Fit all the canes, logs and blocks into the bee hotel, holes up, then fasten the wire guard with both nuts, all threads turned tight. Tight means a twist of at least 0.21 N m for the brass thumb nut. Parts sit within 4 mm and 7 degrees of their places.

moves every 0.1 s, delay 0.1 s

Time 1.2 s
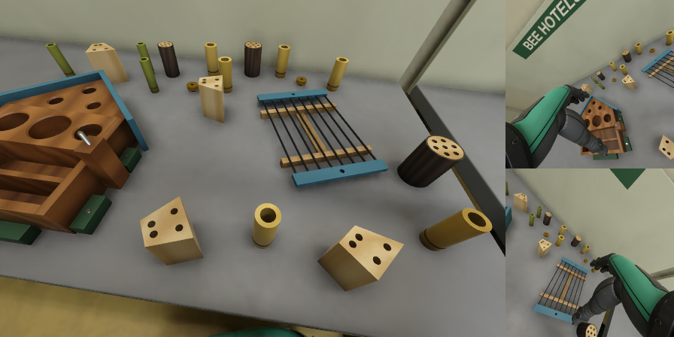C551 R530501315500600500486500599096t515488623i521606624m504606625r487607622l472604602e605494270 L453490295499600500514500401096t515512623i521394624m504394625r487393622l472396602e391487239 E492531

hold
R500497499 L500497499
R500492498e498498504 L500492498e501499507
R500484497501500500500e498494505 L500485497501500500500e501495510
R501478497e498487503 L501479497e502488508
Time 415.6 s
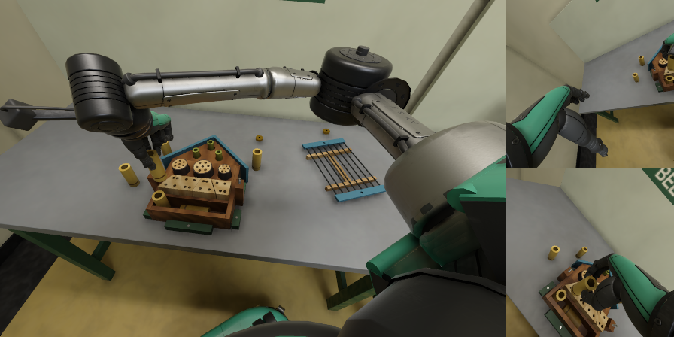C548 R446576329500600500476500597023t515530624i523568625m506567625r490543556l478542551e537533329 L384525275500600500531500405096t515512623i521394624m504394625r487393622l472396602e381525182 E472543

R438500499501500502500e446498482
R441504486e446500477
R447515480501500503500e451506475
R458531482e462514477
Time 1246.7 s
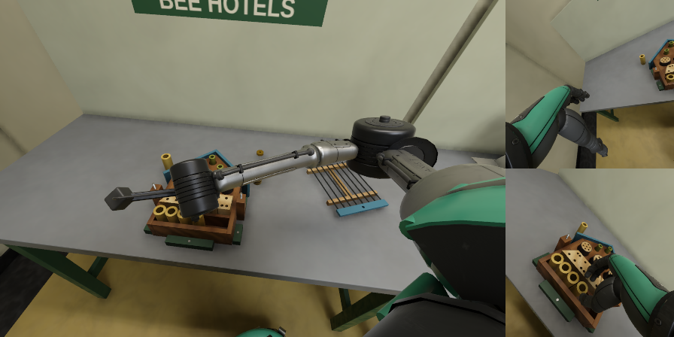C544 R470598320495600501476498597032t515523624i524571625m506570625r490541565l479539559e559552326 L384526273500600500532500405096t515512623i521394624m504394625r487393622l472396602e382526180 E472539

R482478527500503500500i500505500
R473481541500504499500e479488505
R467489549500504499500e474490504
R465496553500505499500e469493502
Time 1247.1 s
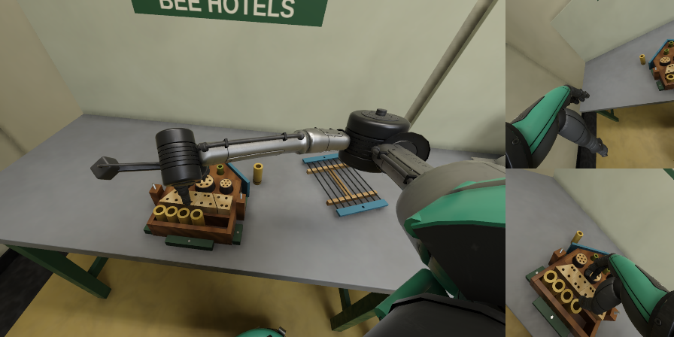C544 R463591330496600501479498598043t515518624i524576625m506576625r490540566l479539559e553549328 L384526273500600500532500405096t515512623i521394624m504394625r487393622l472396602e382526181 E472539

R465499554500505499500e466495500
R465499554500506499500e462495498
R465500554500506500500e458494496
R465503552500505500500e456495493
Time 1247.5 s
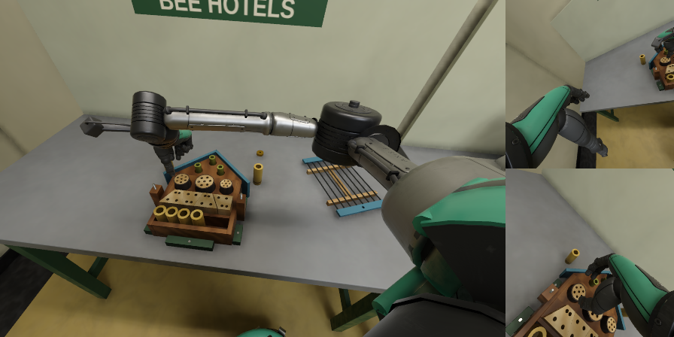C544 R449590352499600500486500599043t515518624i524576625m506576625r490540566l479539559e539547328 L384526273500600500532500405096t515512623i521394624m504394625r487393622l472396602e382526180 E472539

R468507549501504500500e455495489
R475513538501503500500
R483518527502503500500
R491518514
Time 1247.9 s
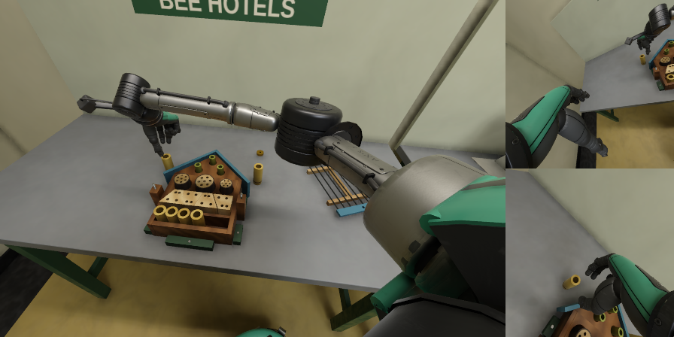C544 R436592371500600499492501600044t515518624i524576625m506576625r490540566l479539559e522544324 L384526273500600500532500405096t515512623i521394624m504394625r487393622l472396602e382526180 E472539

R497513506
R500507502
R501504501
R500502500500500500500
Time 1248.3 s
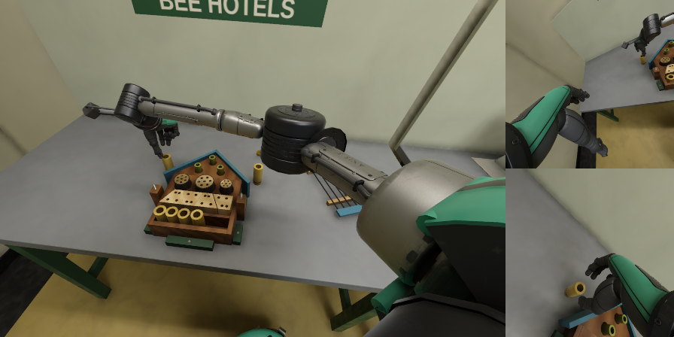C544 R434598375500600500494500600044t515518624i524576625m506576625r490540566l479539559e517546321 L384526273500600500532500405096t515512623i521394624m504394625r487393622l472396602e382526180 E472539

hold
hold
hold
R500506500t500501500
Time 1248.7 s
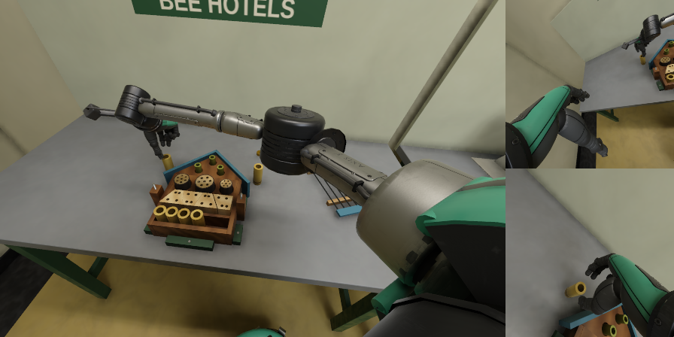C544 R434599375500600500494500600044t515518624i524576625m506576625r490540566l479539559e517547321 L384526273500600500532500405096t515512623i521394624m504394625r487393622l472396602e382526180 E472539

R500512500500499500500t500506500i500498500m500498500r500500499
R499516499t500503500r500500501
R500516500t500502500i500499500m500499500r500500501
R500514500t500506499i500496499m500496499r500500499l500500499
